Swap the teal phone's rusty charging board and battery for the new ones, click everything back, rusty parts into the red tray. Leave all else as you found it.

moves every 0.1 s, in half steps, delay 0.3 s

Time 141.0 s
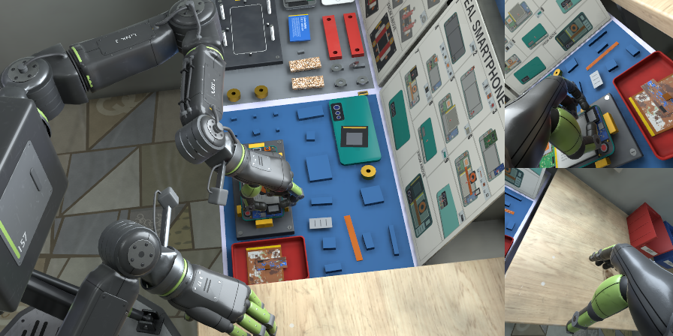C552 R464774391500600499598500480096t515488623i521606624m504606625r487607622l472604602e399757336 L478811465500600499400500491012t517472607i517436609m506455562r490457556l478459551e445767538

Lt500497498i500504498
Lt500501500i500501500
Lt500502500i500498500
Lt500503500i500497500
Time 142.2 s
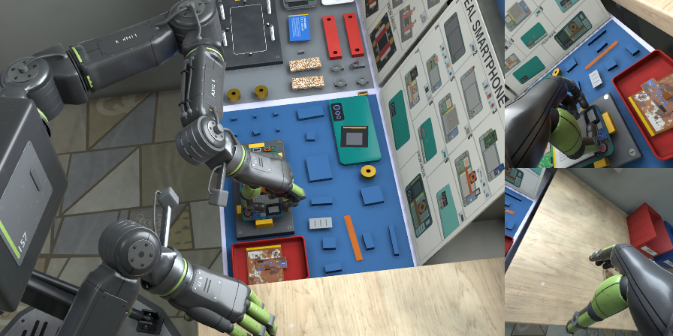C552 R464774391500600499598500480096t515488623i521606624m504606625r487607622l472604602e399757336 L478812465500600499400500491015t517474606i517432608m506457568r490459560l478459554e445767538

L528500493502500492500
L514502495r500500501
Ll500500501
L498500498500500498500
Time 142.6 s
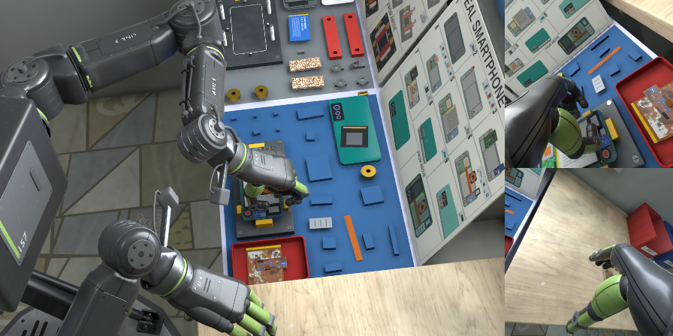C552 R464774391500600499598500480096t515488623i521606624m504606625r487607622l472604602e399757336 L481810464503600500400503491015t517474607i517432608m506457574r490460565l478461559e446766537

hold
hold
L496504500
L496508500
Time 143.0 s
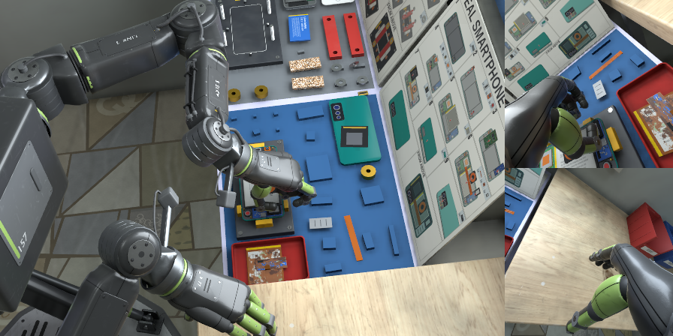C552 R464774391500600499598500480096t515488623i521606624m504606625r487607622l472604602e399757336 L484810464505600500400505491015t517474607i517432608m506457574r490460566l478461560e446767536

L498510498
L500510498
L498510498
L498512498
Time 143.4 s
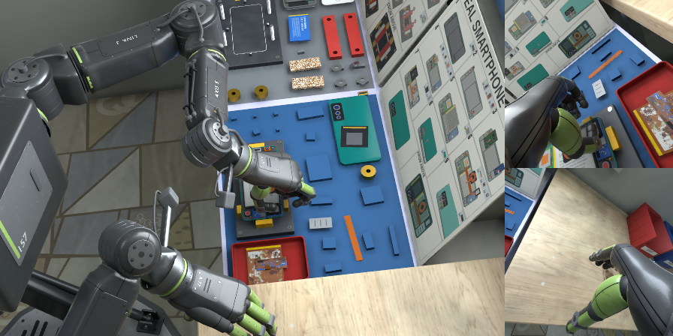C552 R464774391500600499598500480096t515488623i521606624m504606625r487607622l472604602e399757336 L483811464505600500400505491015t517474607i517432608m506457574r490460566l478461560e446767536

L498516500
L500518500
hold
L500516500t502501503
